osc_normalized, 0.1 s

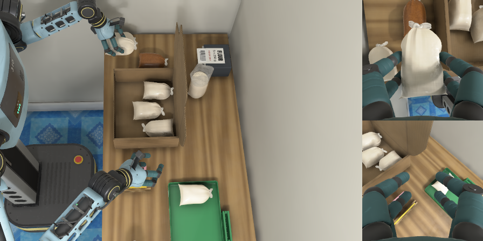R 498 -176 263, 60 45 -67, 70 -70 15, 39, tips 18 -28 131, 19 28 131, -19 28 131, -19 -28 131. L 385 357 155, 43 -12 -89, -9 -99 9, 51, tips 18 32 131, 19 -36 131, -19 -36 131, -19 36 131. Base. Camera 464 -545 1465, 10 40 -91, 99 -6 9

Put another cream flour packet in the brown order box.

[0.000, 0.000, 0.000, 0.000, 0.000, 0.000, 0.29, 0.000, 0.000, 0.000, 0.000, 0.000, 0.000, 0.000, 0.000, 0.000, 0.000, 0.000, 0.000, 0.019, -0.055, 0.003, -0.007, 0.003, 0.000, 0.35, 0.000, 0.000, 0.000, 0.000, 0.019, 0.000, 0.000, 0.018, -0.006, 0.000, -0.014, -0.002, 0.000, 0.000, 0.000]
